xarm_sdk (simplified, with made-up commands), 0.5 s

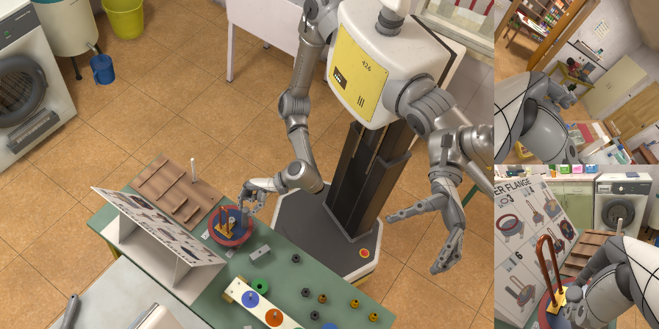R 498 54 959, 54 26 -80, 43 -90 0, 8, tips 16 32 133, 17 66 135, 7 47 71, -11 45 62. L 399 521 1516, 97 9 -22, 10 -99 5, 104, tips 9 10 133, 25 -112 135, 6 -113 135, -11 -113 131. Base. Camera 890 696 2363, -29 -47 -83, -87 48 3
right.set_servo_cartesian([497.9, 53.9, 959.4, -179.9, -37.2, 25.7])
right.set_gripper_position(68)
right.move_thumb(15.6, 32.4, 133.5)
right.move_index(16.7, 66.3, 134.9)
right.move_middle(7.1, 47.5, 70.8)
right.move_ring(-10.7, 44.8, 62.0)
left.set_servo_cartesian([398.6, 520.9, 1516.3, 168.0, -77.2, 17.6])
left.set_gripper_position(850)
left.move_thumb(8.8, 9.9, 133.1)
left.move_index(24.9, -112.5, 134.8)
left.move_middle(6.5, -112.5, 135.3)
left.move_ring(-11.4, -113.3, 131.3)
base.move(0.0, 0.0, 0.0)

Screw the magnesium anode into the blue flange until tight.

right.set_servo_cartesian([494.8, 52.4, 957.8, -179.8, -36.9, 25.1])
right.set_gripper_position(75)
right.move_thumb(15.7, 31.6, 133.4)
right.move_index(17.0, 66.5, 135.0)
right.move_middle(7.1, 47.6, 69.3)
right.move_ring(-10.8, 44.7, 61.6)
left.set_servo_cartesian([397.6, 520.3, 1516.9, 168.1, -77.3, 17.4])
base.move(-0.1, -0.1, 0.0)
